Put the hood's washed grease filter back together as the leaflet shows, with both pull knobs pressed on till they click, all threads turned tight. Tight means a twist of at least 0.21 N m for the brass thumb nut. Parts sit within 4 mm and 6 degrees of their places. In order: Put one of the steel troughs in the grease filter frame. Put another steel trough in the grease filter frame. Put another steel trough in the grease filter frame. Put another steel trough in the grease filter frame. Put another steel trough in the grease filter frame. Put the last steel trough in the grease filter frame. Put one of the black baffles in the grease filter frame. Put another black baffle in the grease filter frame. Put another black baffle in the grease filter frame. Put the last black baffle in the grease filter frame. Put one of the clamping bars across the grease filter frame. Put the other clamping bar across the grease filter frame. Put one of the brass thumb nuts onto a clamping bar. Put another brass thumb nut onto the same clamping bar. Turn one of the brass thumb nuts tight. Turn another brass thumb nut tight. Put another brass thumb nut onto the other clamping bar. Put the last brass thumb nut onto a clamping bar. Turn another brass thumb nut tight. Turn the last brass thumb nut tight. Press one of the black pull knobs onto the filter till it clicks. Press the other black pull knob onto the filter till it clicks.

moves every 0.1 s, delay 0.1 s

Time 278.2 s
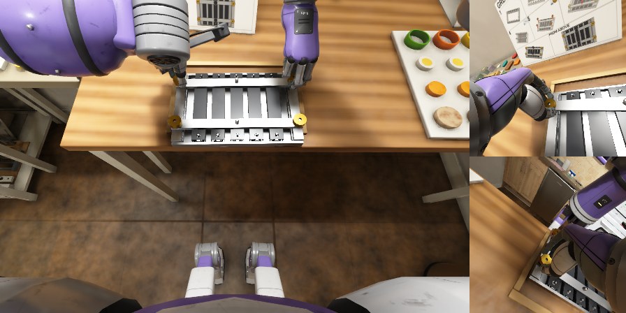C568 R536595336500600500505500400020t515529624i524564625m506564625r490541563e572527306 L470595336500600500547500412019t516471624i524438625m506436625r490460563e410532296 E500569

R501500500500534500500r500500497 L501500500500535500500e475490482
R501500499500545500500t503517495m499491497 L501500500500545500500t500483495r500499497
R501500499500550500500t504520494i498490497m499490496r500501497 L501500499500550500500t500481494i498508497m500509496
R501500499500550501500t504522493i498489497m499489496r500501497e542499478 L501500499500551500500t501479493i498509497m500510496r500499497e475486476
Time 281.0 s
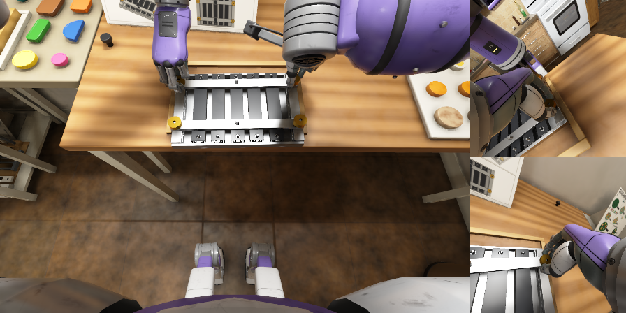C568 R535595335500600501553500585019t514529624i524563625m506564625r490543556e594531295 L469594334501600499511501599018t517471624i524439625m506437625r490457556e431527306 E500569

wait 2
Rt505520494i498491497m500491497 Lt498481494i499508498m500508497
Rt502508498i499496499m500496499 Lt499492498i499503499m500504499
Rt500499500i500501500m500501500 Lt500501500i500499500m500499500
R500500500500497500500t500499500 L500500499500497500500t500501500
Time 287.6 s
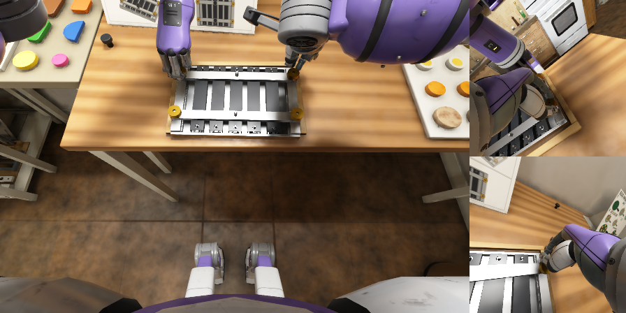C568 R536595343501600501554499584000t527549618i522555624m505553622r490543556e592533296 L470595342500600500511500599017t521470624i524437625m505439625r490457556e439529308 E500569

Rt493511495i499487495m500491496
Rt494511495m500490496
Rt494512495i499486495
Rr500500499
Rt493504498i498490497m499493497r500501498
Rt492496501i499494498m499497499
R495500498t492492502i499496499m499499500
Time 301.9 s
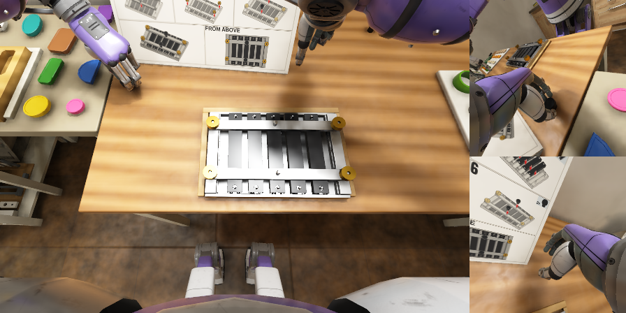C568 R541585346500600500550500587038t515520625i524573625m506574626r490540566e597528293 L437599338500600500419500559026t515474624i524432625m506434625r490460566e401530290 E500569

R529500521500493500500e516495486 Lt500496500i500504500m500501499
R530500522500492500500e515494486 Lt500501500i500504500
R530500522501492500500e514496487 Lt500499500i500499500
R530500522501493500500 L500499500t500489498i499504499m500506499r500500499
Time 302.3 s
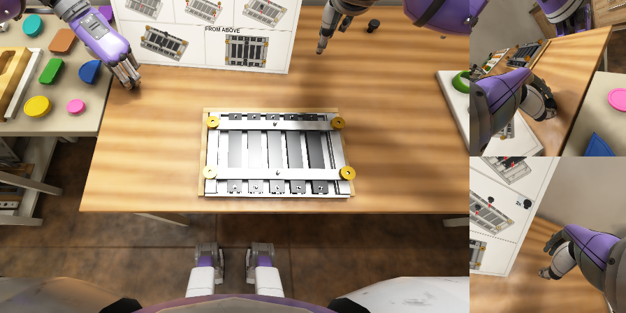C568 R553585354500600499539501592038t515520625i524573625m506574626r490540566e604527287 L437600339500600500419500559023t515474625i524436625m506436625r490460566e402530290 E500569

R530500522500493500500 L499495500t502478494i498508498m500510497r500500497
R530499523500492500500 L499489500t502475491i498511496m500512495
R531500523501492500500 L500485500i498512496r500500497
R531500522501492501500 L503479499t502475491i498514495m499514494r500500497
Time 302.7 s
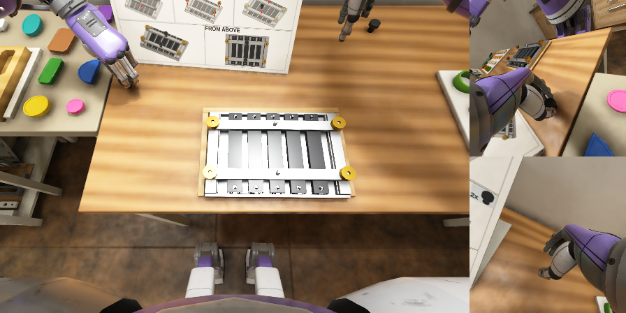C568 R566585364500600499528501596038t515520625i524573625m506574626r490540566e608526283 L436597338500600500419500559019t516471624i524436625m506437625r490460564e401529289 E500569

R530500522501492500500 L506474496500499500500e494486495
R530500522501493500500 L513474491500497500500m499514494r500500497e491485492
R530500522500493500500 L521477485500495500500t502474491m500514494r500499497e490488491
R530500522500492500500 L529484480499493500500t502473490e489492488
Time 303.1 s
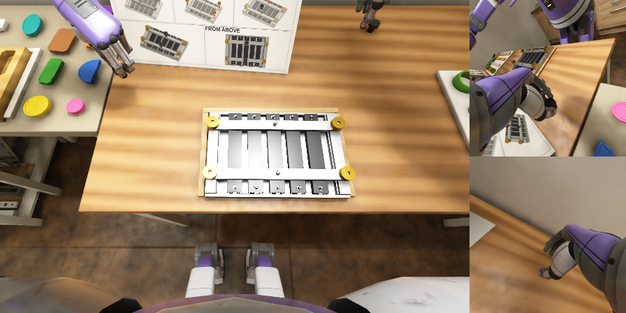C568 R580585374500600500517500599038t515520625i524573625m506574626r490540566e609526282 L440587337500600500418499558019t516471624i524437625m505438625r490460560e398524287 E500569

R529500522501492500500 L535489477500492499500r500499497e490494489
R526504518501493499500 L539495473500491499500e492496491
R522506516501494499500 L543498471500490499500
R516510512500496500500 L544500470499490499500r500499499
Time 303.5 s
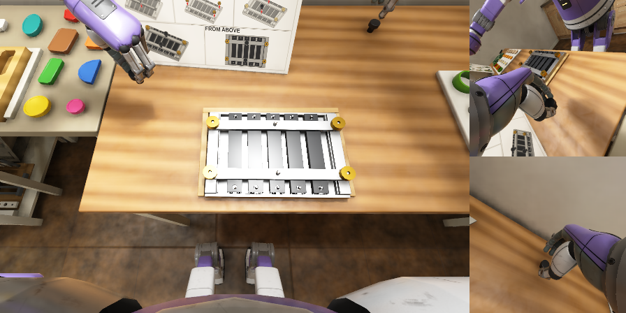C568 R592586383500600500505500600038t515520625i524573625m506574626r490540566e605528286 L454582327499600501412499547019t515471624i524437625m506438625r490458557e394521282 E500569

R510514507500498500500 L544501470499490499500
R504511503 L544500471500490499500e504495504
R501506501 L543500471500490500500
R500503501 L543500471500490500500
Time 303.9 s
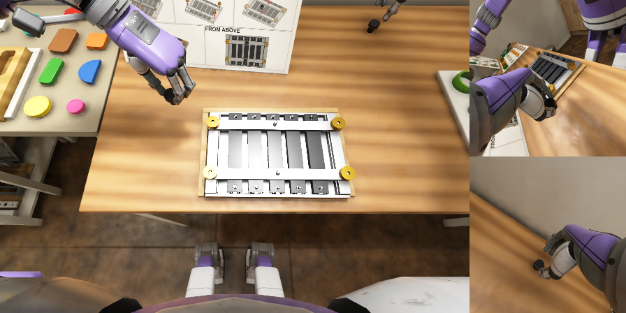C568 R597591387500600500501500600038t515520625i524573625m506574626r490540566e601531289 L473582314499600500406499534019t515471624i524437625m506438625r490457556e394520282 E500569

L544501471500490499500
L543500471500490499500e519489518
L543500470500490499500e527485522
L544500470500490499500
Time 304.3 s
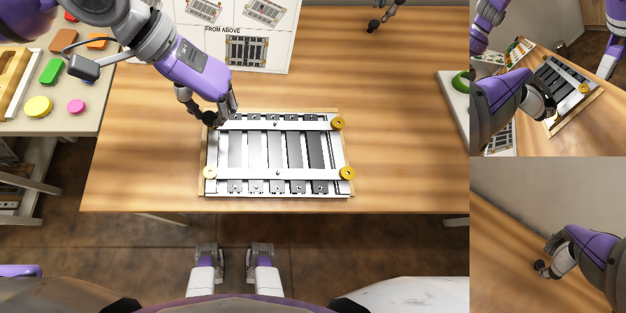C568 R597591387500600500501500600038t515520625i524573625m506574626r490540566e601532289 L492582301499600500402499519019t515471624i524437625m506438625r490457556e400516289 E500569

L544500471500490499500
R500499500 L543500472500490499500
L541502472500490499500
L535505477500491499500
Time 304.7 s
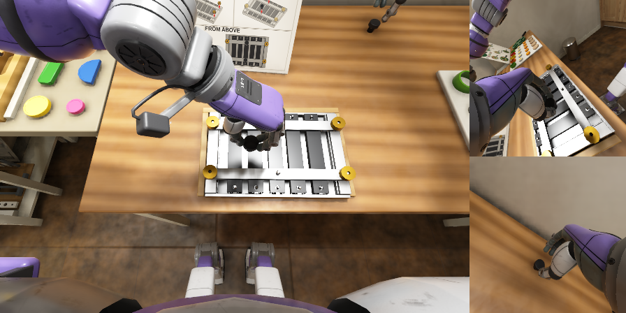C568 R597591387500600500502500600038t515520625i524573625m506574626r490540566e601531289 L511582288499600500400499504019t515471624i524437625m506438625r490457556e416512300 E500569

L527509483500493499500
L515511490
L506510496m499515493
L501506499
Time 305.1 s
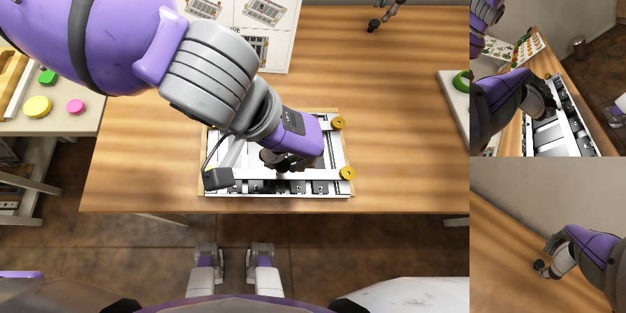C568 R597591387500600500502500600038t515520625i524573625m506574626r490540566e601531289 L523585280500600500400500494019t515471624i524437625m506438625r490457556e430520306 E500569

hold
hold
hold
R501505500500499500500 L499502501
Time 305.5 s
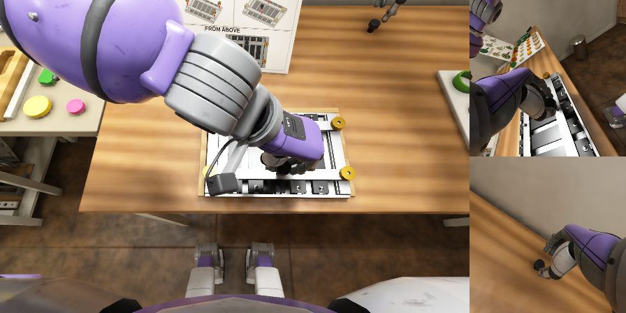C568 R597591387500600500502500600038t515520625i524573625m506574626r490540566e601531289 L523586280500600500400500494019t515471624i524437625m506438625r490457556e431521306 E500569

R501511501 L499505502
R500516501 L500508501
R500519500 L500510501
R500515500 L500509500
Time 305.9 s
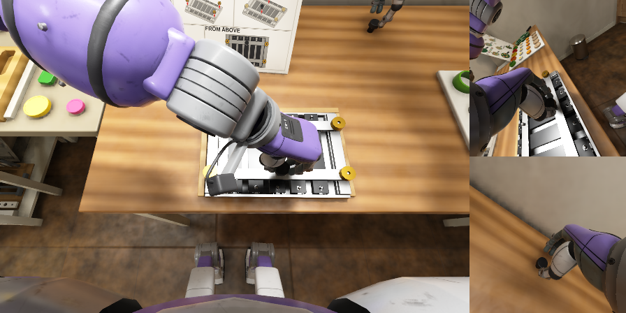C568 R597596387500600500501500600038t515520625i524573625m506574626r490540566e600533290 L523589280500600500400500494019t515471624i524437625m506438625r490457556e430523306 E500569

R500509500 L500507500
R500504500 L500504500
L500503500
L500504500
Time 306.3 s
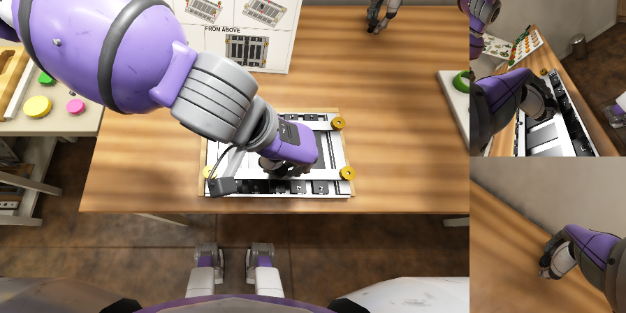C568 R597600387500600500501500600038t515520625i524573625m506574626r490540566e599536290 L523592280500600500400500494019t515471624i524437625m506438625r490457556e430526306 E500569

L500505500
L500507500
L500509500
L500510500
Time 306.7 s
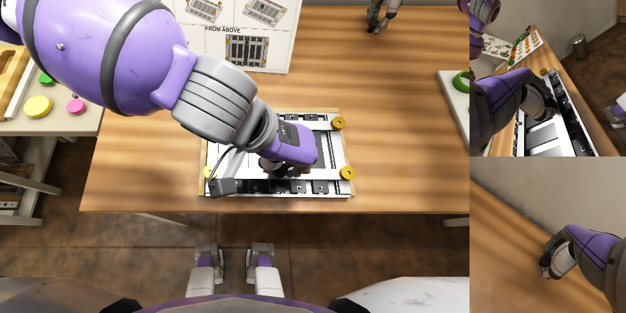C568 R598600387500600500501500600038t515520625i524573625m506574626r490540566e599536290 L523592280501600500400501494018t515472624i524438625m505439624r490457556e430527306 E500569

L500510500t503471489m500513495
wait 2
L500508500
L500505500
L500503500
